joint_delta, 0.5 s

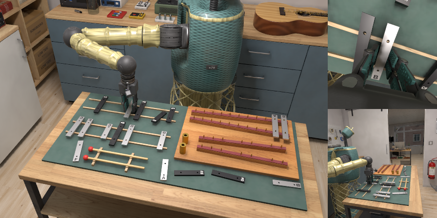R joints 109 92 76 138 94 94 -122, 444 -419 36, 0 1 -100, -20 -98 -1, 29. Torso joints 505. Base. Camera 1680 -252 977, -79 0 -61, -1 100 1

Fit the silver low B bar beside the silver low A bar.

R518495514497524520504486 B500500500
